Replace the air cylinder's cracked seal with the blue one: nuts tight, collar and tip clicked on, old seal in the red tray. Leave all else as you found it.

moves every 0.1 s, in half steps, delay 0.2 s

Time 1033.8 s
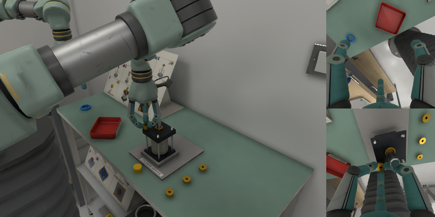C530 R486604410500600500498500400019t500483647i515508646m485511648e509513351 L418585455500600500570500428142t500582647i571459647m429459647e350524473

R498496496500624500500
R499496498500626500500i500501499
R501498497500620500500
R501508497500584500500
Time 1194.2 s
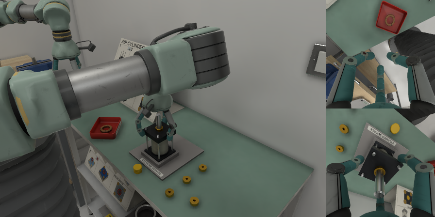C530 R497611410500600500433500575092t500447647i548526647m452526647e516530345 L417586456500600499570500428034t500525646i521487647m478487647e349529474

R498428496m498502500
R498414496i501502500
R500410496500498500500m500501500
R502420486500494500500
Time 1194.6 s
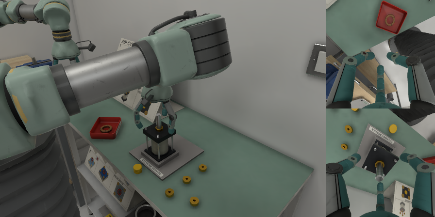C530 R496600410500600500433500575102t500441647i551529647m448529647e516524344 L417586456500600499570500428034t500525646i521487647m478487647e349529474

R504436473500490500500
R505458459500486500500
R507474453500482500500e509476461
R508488446498478501500
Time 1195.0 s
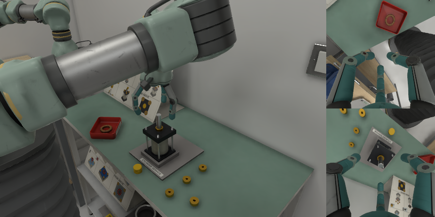C530 R497589406501600500430500571103t500440647i551530647m448530647e516516339 L417586456500600499570500428034t500525646i521487647m478487647e349529474

R509494443500476500500
R510502436500472500500
R509510432500470500500
R509522432500468500500
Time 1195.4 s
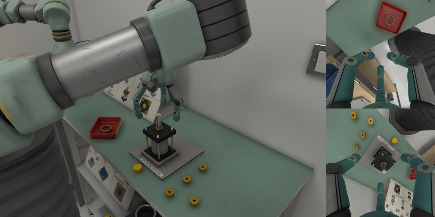C530 R499588397501600500420500560103t500440647i551530647m449530647e518514330 L417586456500600499570500428034t500525646i521487647m478487647e349528474

R510536436500466500500
R508548446500466500500
R506560452498466501500
R505566459498466501500
